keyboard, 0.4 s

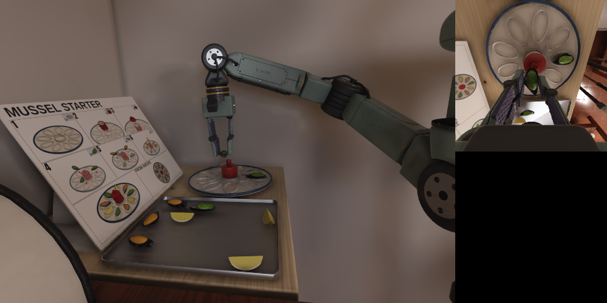R -22 164 702, 4 100 -2, 98 -4 -20, 27. Base. Camera 270, -1 24 97, 100 5 0

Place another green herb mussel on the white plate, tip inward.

> a13 f6 w73 q23 l1 x2
